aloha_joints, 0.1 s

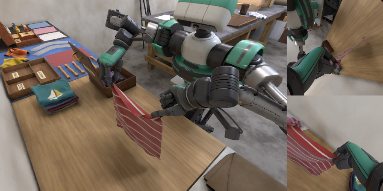R joints 122 48 -90 119 71 -74 67, 507 -72 294, 18 9 -98, 97 15 19, 0, tips 14 46 122, 21 56 125, 3 48 121, -10 43 56, -22 42 51. L joints 87 58 -52 100 121 -88 -132, 499 156 291, 59 -55 -58, 80 42 42, 0, tips 7 -46 122, 17 -48 124, 6 -45 63, -10 -43 56, -22 -42 51. Torso joints 225. Base. Camera 749 384 641, -51 -59 -63, -75 66 0
[1.515, 1.018, -0.909, 1.749, 2.117, -1.535, -2.309, 0.00, 0.007, -0.046, 0.122, 0.017, -0.048, 0.124, 0.006, -0.045, 0.063, -0.010, -0.043, 0.056, -0.022, -0.042, 0.051, 2.131, 0.842, -1.562, 2.079, 1.234, -1.292, 1.178, 0.00, 0.014, 0.046, 0.122, 0.021, 0.056, 0.125, 0.003, 0.048, 0.121, -0.010, 0.043, 0.056, -0.022, 0.042, 0.051, 0.225, 0.000, 0.000, 0.000]

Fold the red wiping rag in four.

[1.514, 1.018, -0.909, 1.749, 2.117, -1.534, -2.309, 0.00, 0.016, -0.053, 0.120, 0.018, -0.041, 0.121, 0.006, -0.044, 0.063, -0.010, -0.043, 0.056, -0.021, -0.041, 0.052, 2.131, 0.842, -1.562, 2.078, 1.235, -1.293, 1.177, 0.00, 0.019, 0.071, 0.107, 0.020, 0.039, 0.118, 0.005, 0.040, 0.117, -0.011, 0.042, 0.056, -0.022, 0.042, 0.051, 0.225, 0.000, 0.000, 0.000]
